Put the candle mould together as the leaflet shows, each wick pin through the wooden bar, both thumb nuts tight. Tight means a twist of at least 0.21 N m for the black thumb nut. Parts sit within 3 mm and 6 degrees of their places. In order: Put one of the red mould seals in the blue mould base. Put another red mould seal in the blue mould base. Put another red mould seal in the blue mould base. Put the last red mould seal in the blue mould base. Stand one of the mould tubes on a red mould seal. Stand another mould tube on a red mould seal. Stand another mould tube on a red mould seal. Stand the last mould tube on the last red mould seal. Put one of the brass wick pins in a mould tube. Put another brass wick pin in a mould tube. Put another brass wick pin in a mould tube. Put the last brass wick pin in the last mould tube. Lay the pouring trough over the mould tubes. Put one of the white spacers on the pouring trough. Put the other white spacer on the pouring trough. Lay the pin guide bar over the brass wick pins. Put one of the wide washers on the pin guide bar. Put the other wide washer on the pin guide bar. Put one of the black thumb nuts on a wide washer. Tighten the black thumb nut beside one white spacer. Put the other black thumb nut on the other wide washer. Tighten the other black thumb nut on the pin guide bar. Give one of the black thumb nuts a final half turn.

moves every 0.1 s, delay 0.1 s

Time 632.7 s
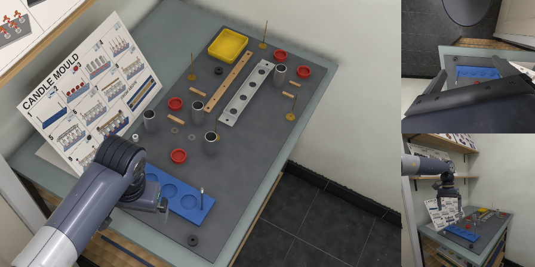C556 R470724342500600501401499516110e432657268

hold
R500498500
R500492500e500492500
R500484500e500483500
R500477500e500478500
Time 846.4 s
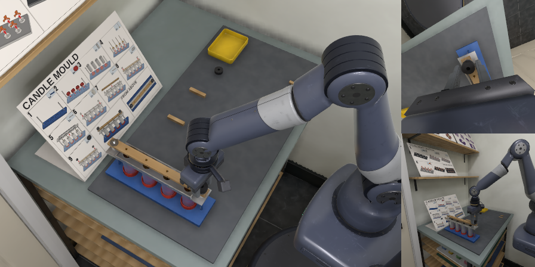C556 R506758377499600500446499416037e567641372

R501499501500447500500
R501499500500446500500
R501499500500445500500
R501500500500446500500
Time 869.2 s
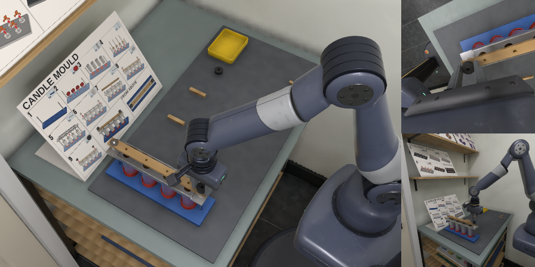C556 R506758377500600499422501562028e566641372

R501499503501553500500
R501499502501541500500
R502499502501519500500
R502499502501505500500
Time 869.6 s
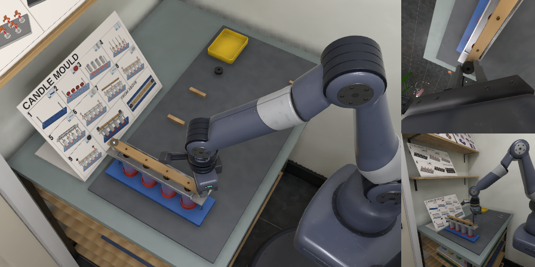C556 R506758377500600499476501597028e566641373

hold
hold
R501499501500500500500
hold
hold
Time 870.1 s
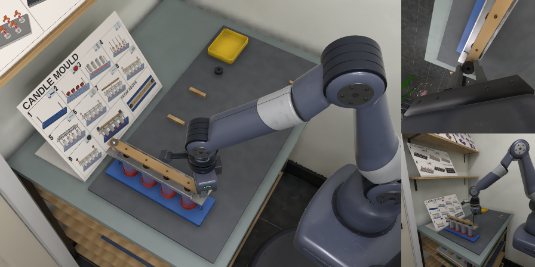C556 R506758377500600499479501598028e566641373

hold
R501499500500500500500
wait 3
R501499501500500500511
hold
hold
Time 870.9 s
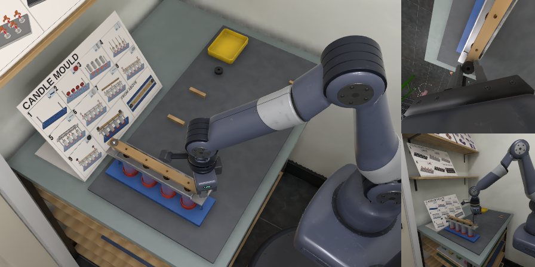C556 R506758377500600499479501598030e566641372

R501500500
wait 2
R501498500
R502494501500499500500
R502488504501498500500
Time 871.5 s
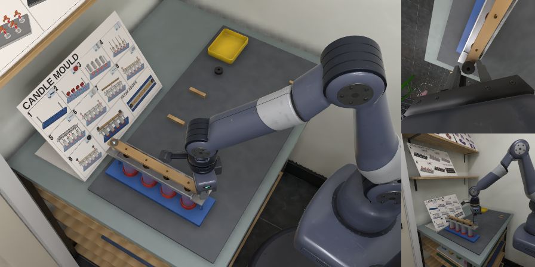C556 R506758377500600499479501598039e566641372

R502481510
R503479518501499500505
R505486533
R506495546500499500500
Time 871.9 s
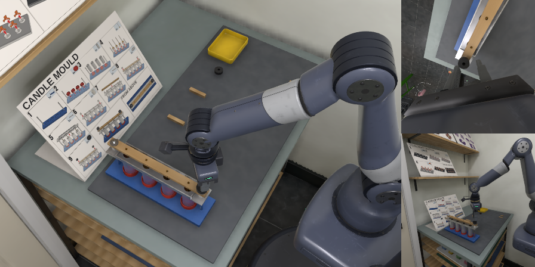C556 R507751381500600500477500597040e571639373

R507501553500498500500
R507502554500498500500
R507501554
R508501555500498500500
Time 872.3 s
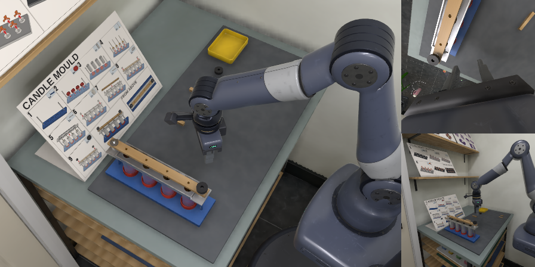C556 R509751402500600500474500597044e571640381

R508503554
R507506554501498500500
R507508554
R507509553501499500500
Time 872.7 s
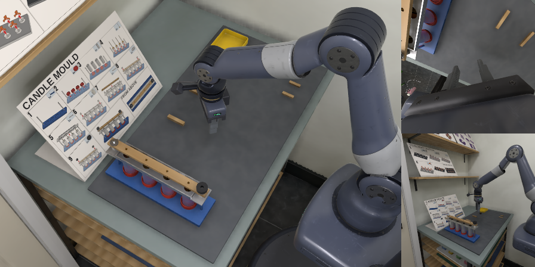C556 R511752426500600500472500596044e569643392

R507512553501498500500
R507514551
R507516551500498500500
R507518551
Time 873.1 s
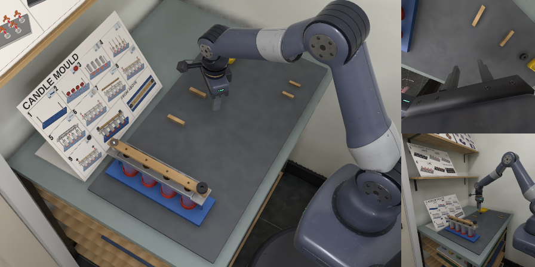C556 R514757448500600500470500595044e566649405

R506520549501499500500
R506521548501499500500
R506523548501498500500
R507524548
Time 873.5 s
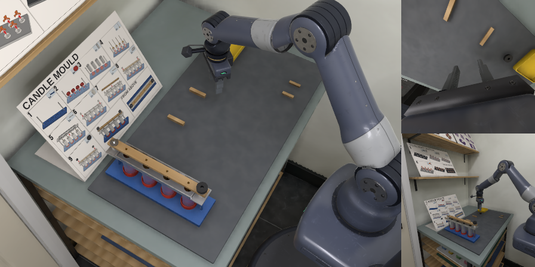C556 R516766470500600500468500595044e563661419

R507524548501498501500
R506523548
R506522545500499500500
R505520540500499500500
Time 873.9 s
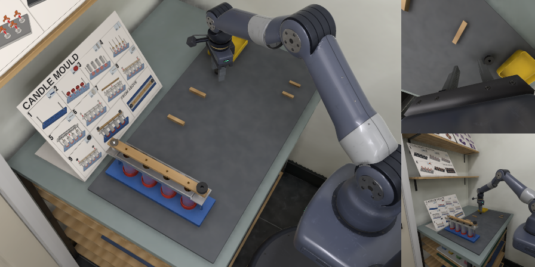C556 R518776492500600500465500594044e562676433

R504514529501499500500
R503508518
R501503508
hold
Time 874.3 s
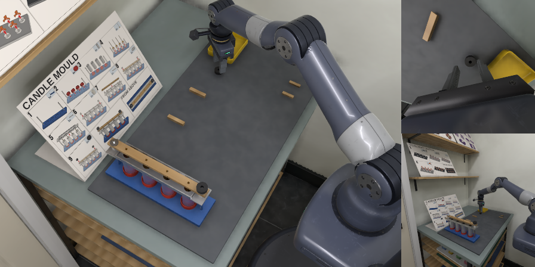C556 R520783505500600500464500593044e562690440

hold
hold
hold
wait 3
R501505499
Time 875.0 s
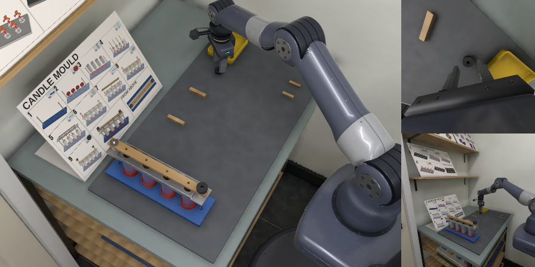C556 R520783506500600500464500593044e562691441

R500512499500500501500
R500515499
R501513500
R501511499
